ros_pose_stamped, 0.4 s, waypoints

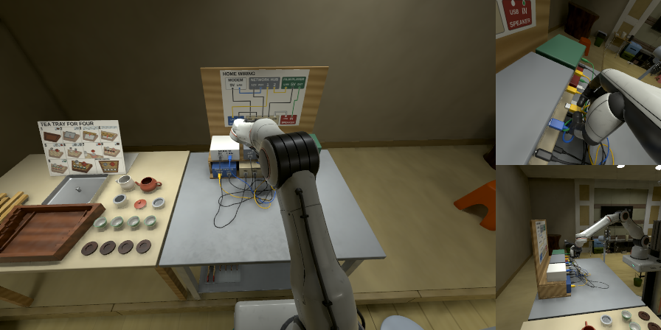R 772 15 132, 25 -2 -97, -3 -100 1, 2, tips 24 50 154, 25 83 157, 9 63 91, -14 60 82, -31 59 74. Base. Head -2 42. Camera 26 154 794, 74 -3 -67, -3 -100 0
pose: {position: {x: 0.7720, y: 0.0146, z: 0.1325}, orientation: {x: 0.992, y: -0.015, z: 0.128, w: 0.007}}
gripper: {position: 0.0019}
thumb: {thumb_x: 0.0242, thumb_y: 0.0497, thumb_z: 0.1545}
index: {index_x: 0.0255, index_y: 0.0826, index_z: 0.1568}
middle: {middle_x: 0.0094, middle_y: 0.0632, middle_z: 0.0914}
ring: {ring_x: -0.0139, ring_y: 0.0599, ring_z: 0.0817}
little: {little_x: -0.0307, little_y: 0.0586, little_z: 0.0739}
base: {forward: 0.0000, left: 0.0000, turn_left: 0.000}
head: {pan: -0.034, tilt: 0.732}

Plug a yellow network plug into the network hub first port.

pose: {position: {x: 0.7862, y: 0.0142, z: 0.1343}, orientation: {x: 0.992, y: -0.014, z: 0.125, w: 0.007}}
gripper: {position: 0.0000}
thumb: {thumb_x: 0.0250, thumb_y: 0.0533, thumb_z: 0.1533}
index: {index_x: 0.0266, index_y: 0.0786, index_z: 0.1558}
middle: {middle_x: 0.0094, middle_y: 0.0632, middle_z: 0.0920}
ring: {ring_x: -0.0141, ring_y: 0.0599, ring_z: 0.0816}
little: {little_x: -0.0302, little_y: 0.0586, little_z: 0.0740}
base: {forward: -0.0001, left: 0.0000, turn_left: 0.000}
